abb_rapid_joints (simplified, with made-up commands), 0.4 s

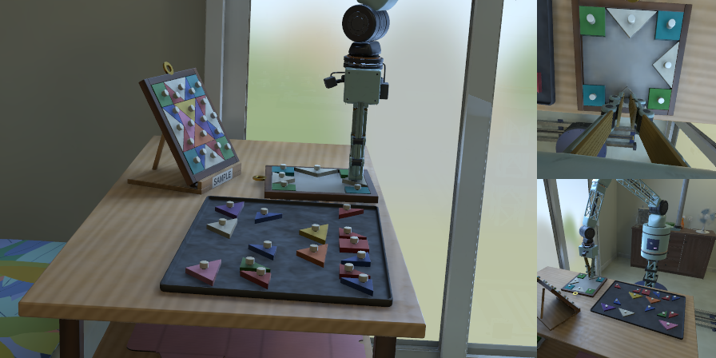R joints 28 59 98 0 22 -26, 738 -376 807, 0 0 -100, -4 -100 0, 13. Torso joints 242. Camera 863 1669 1293, 4 -97 -25, -100 -5 4
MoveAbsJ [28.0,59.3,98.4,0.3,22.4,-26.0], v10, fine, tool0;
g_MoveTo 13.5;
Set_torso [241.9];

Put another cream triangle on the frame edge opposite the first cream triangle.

MoveAbsJ [28.1,59.6,98.4,0.3,22.0,-26.1], v20, fine, tool0;
g_MoveTo 24.7;
